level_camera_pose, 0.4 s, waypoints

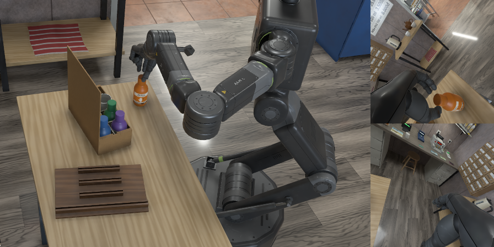R -68 735 1470, 0 100 0, -99 0 14, 96, tips 15 -12 123, 21 106 124, 4 106 125, -13 107 122, -28 104 102. L 5 989 1279, -17 98 -4, 21 0 -98, 35, tips 15 -22 124, 24 -72 125, 6 -71 125, -10 -41 66, -21 -39 60. Base. Camera 1117, 10 68 73, 99 -14 0
R483684618500600500401500514096t500500500i500500500m500500500r500500500l500500500 L501747570483598496521500402035t500500500i500500500m500500500r500500500l500500500 B500500500

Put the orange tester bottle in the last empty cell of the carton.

L501752570483598496521500402024t500494500i500506500m500505500r500500499
